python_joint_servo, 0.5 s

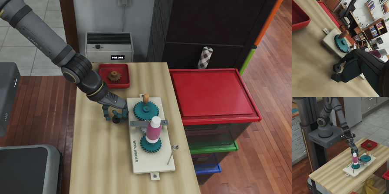R joints -19 25 -35 111 32 12 -28, 532 -110 14, -2 -12 -99, 98 -21 0, 22, tips 12 15 105, 13 63 106, 5 36 62. Torso joints 484. Base. Camera 501 -580 673, 16 64 -76, 99 -13 10
arm.servo_j([-0.332, 0.440, -0.612, 1.942, 0.551, 0.206, -0.483])
arm.gripper.move(0.022)
arm.move_thumb(0.012, 0.015, 0.105)
arm.move_index(0.013, 0.063, 0.106)
arm.move_middle(0.005, 0.036, 0.062)
torso.move(0.484)
base.move(0.000, 0.000, 0.000)

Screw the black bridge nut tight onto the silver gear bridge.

arm.servo_j([-0.325, 0.444, -0.606, 1.937, 0.553, 0.205, -0.485])
arm.gripper.move(0.011)
arm.move_thumb(0.013, 0.024, 0.105)
arm.move_index(0.013, 0.054, 0.106)
arm.move_middle(0.005, 0.036, 0.063)
